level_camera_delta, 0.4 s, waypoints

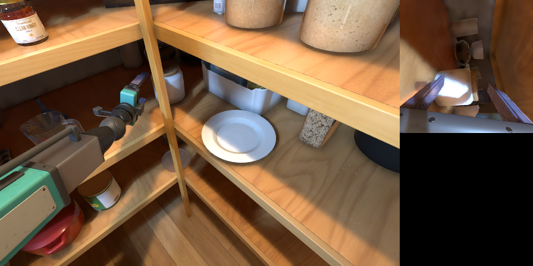R -247 433 699, 12 11 99, 29 -95 7, 107. Camera 565, -4 71 71, 100 6 0

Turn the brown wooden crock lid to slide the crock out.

R507480535497518551521
